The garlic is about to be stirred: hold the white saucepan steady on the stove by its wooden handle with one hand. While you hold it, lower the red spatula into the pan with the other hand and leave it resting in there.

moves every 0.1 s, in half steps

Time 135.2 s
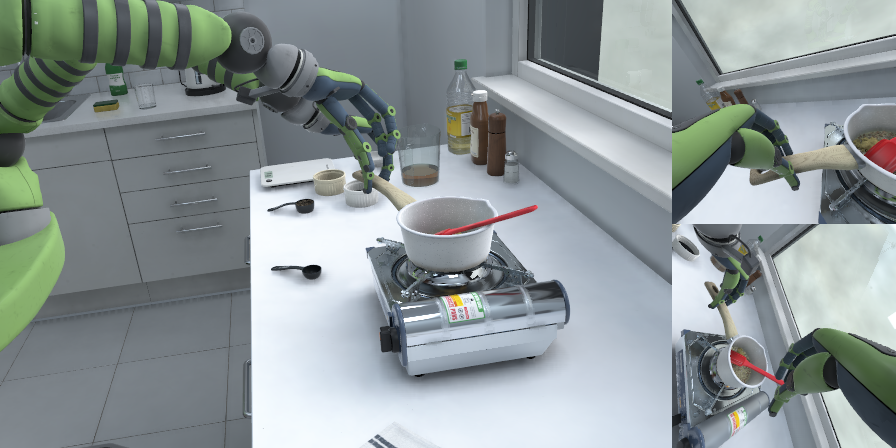C523 R512573482547587483561482577032t515517647i523564644m506564644e387511431 L512607546528595487424513437028t515480647i523438643m506437643e391524569

hold
hold
hold
Rt500497500i500503500m501503500 Lt500493500i500504499m500503499
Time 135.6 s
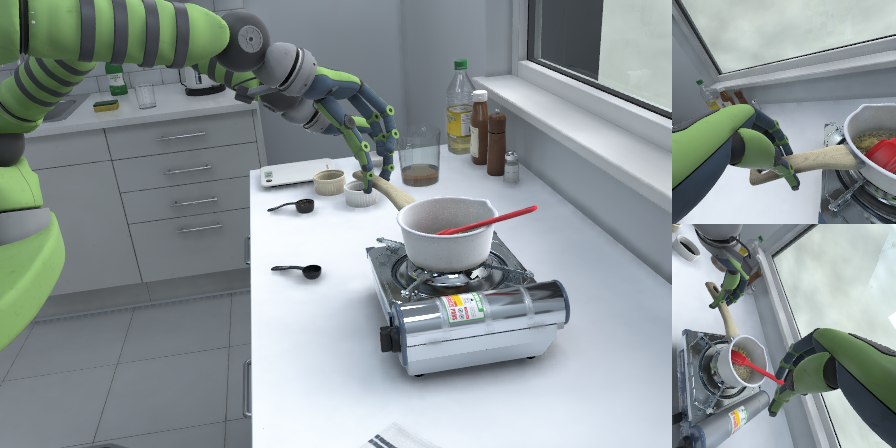C523 R512572481546587483562483577032t515517647i523564644m506565644e386511431 L512607546528595487424513437028t515480647i523438643m506437643e391524569

Rt500491499i500509500m501508500 Lt500498500i500501500m500501500
Rt500487499i500513500m500512500 Lt500501500i500499500m500499500
Rm500510500 Lt500501500i500499500
Lt500502500i500498500m500498500
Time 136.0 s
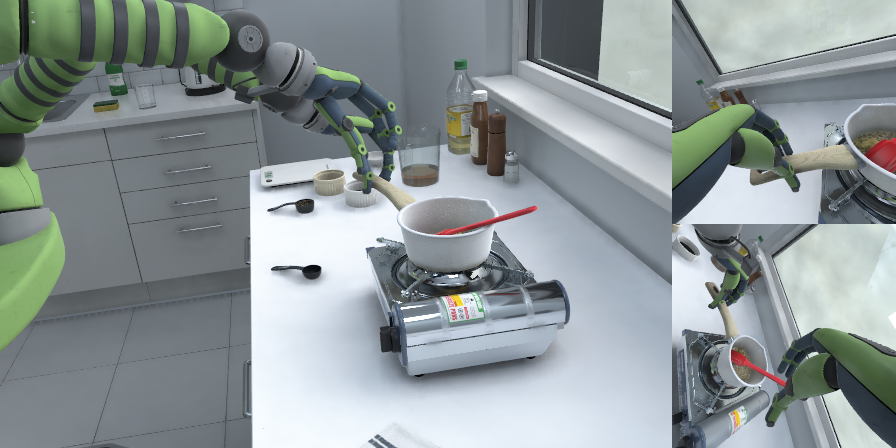C523 R512572481546587483562483577057t515505646i523577644m506577644e386511431 L512607546528595487424513437032t515482647i523436644m506435643e391524569

Lt500502500i500498500m500497500
Lt500506500i500494500m500494500
Lt500512499i500489500m500489500
Lt500511499i500489500
